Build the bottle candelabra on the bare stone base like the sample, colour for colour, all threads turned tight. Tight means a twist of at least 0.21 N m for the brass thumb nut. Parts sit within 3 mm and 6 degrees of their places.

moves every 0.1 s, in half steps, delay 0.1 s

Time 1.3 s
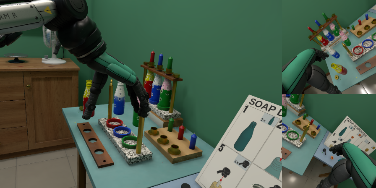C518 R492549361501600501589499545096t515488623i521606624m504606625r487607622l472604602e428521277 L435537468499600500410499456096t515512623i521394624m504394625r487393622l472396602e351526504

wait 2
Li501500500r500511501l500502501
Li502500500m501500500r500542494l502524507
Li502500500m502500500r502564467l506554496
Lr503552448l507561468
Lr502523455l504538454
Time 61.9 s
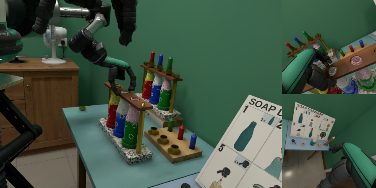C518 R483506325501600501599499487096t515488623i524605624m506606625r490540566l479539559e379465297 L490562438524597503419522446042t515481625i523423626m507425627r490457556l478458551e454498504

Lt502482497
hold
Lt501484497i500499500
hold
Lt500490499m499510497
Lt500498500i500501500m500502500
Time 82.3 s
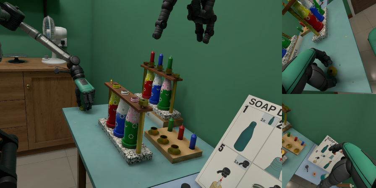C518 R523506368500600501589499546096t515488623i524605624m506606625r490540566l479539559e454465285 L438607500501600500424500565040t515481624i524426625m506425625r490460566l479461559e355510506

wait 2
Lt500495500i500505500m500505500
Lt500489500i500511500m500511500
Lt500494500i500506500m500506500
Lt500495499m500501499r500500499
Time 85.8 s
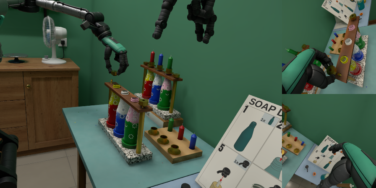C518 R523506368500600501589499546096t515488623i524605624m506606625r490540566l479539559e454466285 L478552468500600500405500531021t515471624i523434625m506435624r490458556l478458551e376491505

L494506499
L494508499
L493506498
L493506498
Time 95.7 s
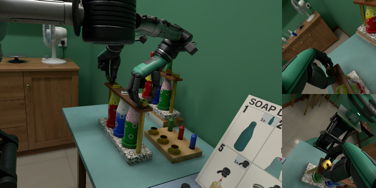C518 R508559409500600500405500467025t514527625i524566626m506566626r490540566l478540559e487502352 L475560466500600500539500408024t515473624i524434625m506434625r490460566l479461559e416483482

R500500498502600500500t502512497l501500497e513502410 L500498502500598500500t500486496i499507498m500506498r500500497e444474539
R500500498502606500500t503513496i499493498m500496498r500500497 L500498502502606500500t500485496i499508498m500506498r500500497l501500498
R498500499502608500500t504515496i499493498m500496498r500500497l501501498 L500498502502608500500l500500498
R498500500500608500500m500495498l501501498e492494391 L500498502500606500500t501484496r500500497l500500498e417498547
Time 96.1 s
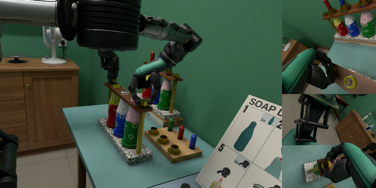C518 R509559409501600500408501540022t513528624i524565625m506564624r490540563l479540556e489503331 L475560466500600500465500406022t515472624i523435625m506436624r490460561l479461556e401478492

R498500500500608500500t504515496i499493498m500496499r500500497l500500498 L500498500500606500500l500500498e410520551
R498500499502608500500r500500497l500500498 L500498500500606500500
R496500499502604500500e475476416 L500498500500604500500r500499498l500499498e414550544
R496500501502598500500t504515496r500501497l500501498 L502498500500598500500
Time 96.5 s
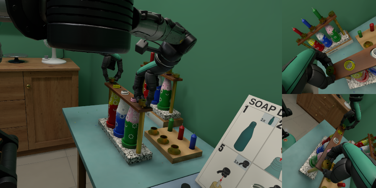C518 R509559409500600499454501589021t514528624i524565625m506564624r490540560l479540554e486501316 L475560466499600500415499448022t515472624i523435625m506436625r490460559l479461554e387481500

R498500500502590500500 L500500500500590500500
R498500500502584500500 L500500500500582500500r500499498l500499499
R498500500501578498500t505516495r500501499l500501499e491466488 L502500500500578498500e488506503
R496500501500574498500e497484497 L502498500500576498500e498498500
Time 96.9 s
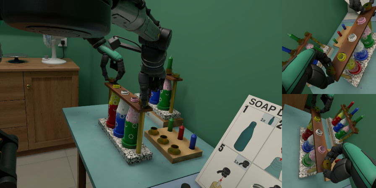C518 R509559409499600500524500597021t513528624i524564625m506564624r490541557l478541552e482493305 L475560467499600500401499517022t515472624i523435625m506436625r490459557l478459552e377488504

R496500501500574498500e503512505 L502498500500576500500r499498499l500499499e510530506
R498500500500578498500t506515496r499501499 L502500500500578502500
R499500502500584498500 L500500500500584500500
R499500502500594498500 L500500498500594500500e555528490
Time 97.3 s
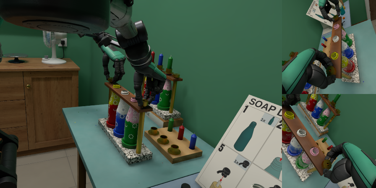C518 R509559408499600500571500570021t514529624i524565625m506564624r490542556l478542551e483495308 L475560467500600500425500566022t515472624i523435625m506436625r490457556l478458551e381494505

R500498502500604498500 L500500498500604502500
R500498502500608498500 L501500498500610502500
R500498502498608499500e519492602 L501500498500610502500e595514460
R500498500497608497500e511486604 L500500498500610502500
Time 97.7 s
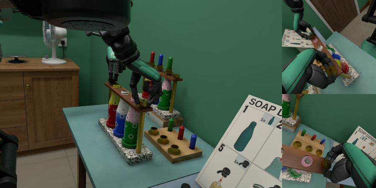C518 R508559408499600501600501505021t515528624i524565625m506564624r490542556l478542551e487494324 L475560467501600500488500599022t516472624i524435625m506436625r489457556l478458551e397499499

R502498500497608497500 L500498498500610502500
R502498500498608499500e496486602 L500498498501608504500
R502498500498608499500e485460598 L499498496503608503500e575496438
R501498498498608499500 L498498499505610503500
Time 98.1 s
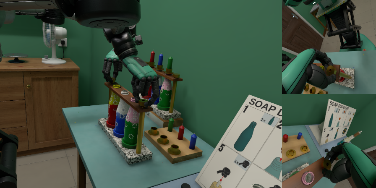C518 R508559409499600501575501434021t515528624i524565625m506563624r490542556l478542551e487490345 L475560466501600499560501580022t516472624i524435625m506436625r489457556l478458551e414500488

R503496497498588499500 L498498499502590501500
R503498497498548500500e484468543 L500498498503550503500e518500479
R503498497498516499500
L498498499
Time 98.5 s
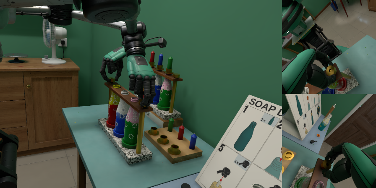C518 R508559409499600500535501406021t515528624i524565625m506563624r490542556l478542551e484486354 L475560466500600499592500540022t516472624i524435625m506436625r489457556l478458551e419500482

hold
R503498495500498500500t502509498i499496499m500498499 L500498498502498501500t499491498i500504499m500503499
R503498495500496500500t500501500i500499500m500499500 L498498499502496500500t500499500i500501500m500501500
R503496497500490500500t500499500i500501500m500501500 L498496499500490500500t500501500i500499500m500499500
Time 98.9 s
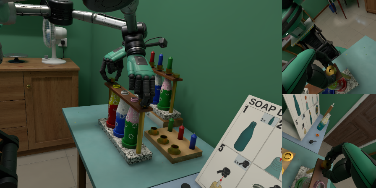C518 R508559409500600500535500406022t515527624i523565625m506563624r490542556l478542551e484486353 L475560466500600500591500541022t516472624i524435625m506436625r489457556l478458551e419499483

R502494500500480500500t500499500i500502500m500502500 L500494498500480500500t500501500i500498500m500498500
R502494501500460500500t500499500i500503500m500503500 L500494500500458500500t500501500i500497500m500497500e485494514
R500494502500426500500t500499500i500503500m500503500 L500496500500426500500t500502500i500497500m500497500
R500494500500400500500t500494499i500506500m500507500r500498502l500499501 L498496500500402500500t500506499i500494500m500493500r500501502l500501501
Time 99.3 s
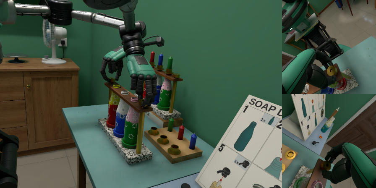C518 R508558409500600500554501416027t515524624i524567625m506566624r490542556l478542551e484482349 L476559466500600500580500560027t516475625i524432625m506433625r489457556l478458551e416499486

R498498499498390500500t500494500i500506500m500507501r500498506l501498505 L498498500500392498500r500502506l501502505e429504561
R498496500500390500500t500496500l500499503e499482414 L500496502500388498500t500504500m500495500r500501505l500501503
R498498500500392502500l501499505 L500496502498388499500r500501503l501502505e405488556
R500498500500390502500t500501500m500501500r500500502l501499504 L499498502498388499500i500499500r501502504l500500503
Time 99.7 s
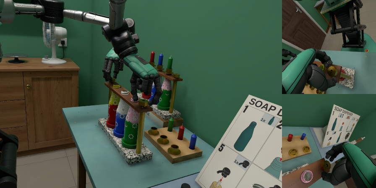C518 R508558409500600500598500479039t515519624i524573625m506573625r490540561l478540555e484479332 L476559466499600501515499599039t515480624i524427625m507427625r490459561l478460554e399498498

R500498500500390502500r500500502e489510398 L498498500500388498500
R498500500502392501500r500500502l500499502 L498500500500390498500r500501503l501500502e408476529
R498498500502398501500r500500502 L500498500499396496500r500499502l501501502
R500498500502406501500r500500502l500500501 L502496500499404496500l500500501
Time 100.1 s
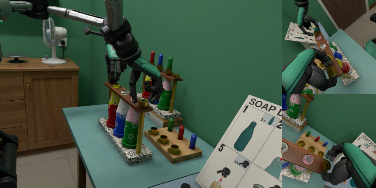C518 R508557409500600499584500554039t515520624i524574625m506573625r490540564l479539559e482481313 L475558467499600500441499580040t515481624i524426625m507426625r490461564l479460558e382494504

R501504498500416502500r500500502 L500502498500416498500r500499501l500500501e465452498
R504500499500424502500 L500498500500424498500l500500501
R504500501502428501500 L500498500500428500500e492468494
R502498501502426501500 L500500498498426500500e498502500
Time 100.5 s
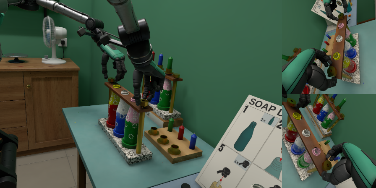C518 R508558409500600499545501589039t515520624i524574625m506574625r490540566l478539560e481484308 L475559467500600500408500540040t515481624i524426625m507426625r490460566l478460559e377487504

R500500500500424502500 L500502500500424500500e504528507
R500498500500420500500 L500498502500420498500e516540506
R500500500500408500500 L500498502500406498500
R500502500500396502500 L500502500500394500500
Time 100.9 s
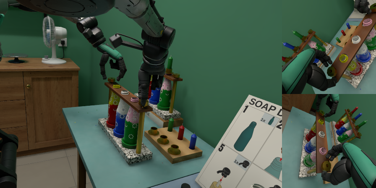C518 R509557409500600499486501599039t515520624i524574625m506574625r490540566l478539560e484494311 L475558467500600499402500479040t515481624i524426625m507426625r490460566l478461560e380491504

R500498502502388501500 L502496500502390500500
R502500500502388501500 L502500500502388500500
R500500500500388500500e514510606 L500500500500388500500e598486453
R498498500498388500500 L498500499500388500500
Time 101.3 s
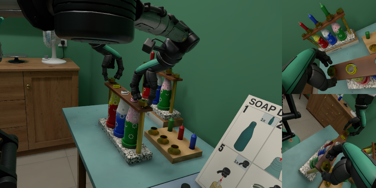C518 R509558409500600501420499560039t515520624i524574625m506574625r490540566l478539560e488500329 L475559466501600499446500416040t515481624i524426625m507426625r490460566l478461560e398490497

R500498500498388499500 L498498500500388502500e587498443
R500500500498390499500 L498500499499388502500e578486440
R500500500498390499500 L498500499499388502500e570466431
R500498500498398499500 L500496498500400502500e555466437
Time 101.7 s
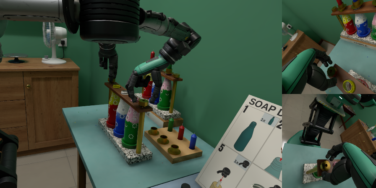C518 R508558409499600501401499485039t515520624i524574625m506574625r490540566l478539560e487500350 L475559466501600499523499403040t515481624i524426625m507426625r490460566l478461560e414487485

R500496500498436499500 L500496498500438500500
R501498498 L500498498500476500500
hold
hold
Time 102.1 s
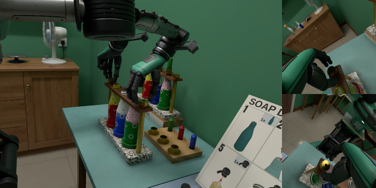C518 R508558409499600500414499449039t515520624i524574625m506574625r490540566l478539560e486500355 L475558466500600500557500418040t515481624i524426625m507426625r490460566l478461560e418485481

hold
R500500500 L500502500500502500500t500499500
R502506500500502498500t500506500i500494500m500494500 L498506500500504500500t500493500i500506500m500505500e500494498
R501510498500508498500t500507500i500493500m500493500 L498510500500508500500t499489500i500510500m500510500
R501508498500516498500t500505500i500498500m500498500r500500499 L498506500500516500500t500495499i500502500m500502500
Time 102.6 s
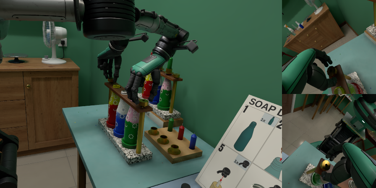C518 R508559409500600500413500450033t515523624i524571625m506571625r490540566l478539560e486500355 L475559466500600500556500417033t516477625i524429625m507429625r490460566l478461560e417484480

R500504498500524498500t500500501i500499500m500499500r501500500 L500504500500524500500t500501500i500501500m500500501
R500500500500532500500t500503500i500496500m500496500e502494481 L500500500500532500500t500502500i500503500m500503500
R498498500502542500500t500504500i500496500r500500501 L498500500500542500500t500493499m500504499l500500499
R500498500502568500500t500502500i500496500m500496500 L498498500500568500500t501486497i499506499m499507498r500500497l500500497
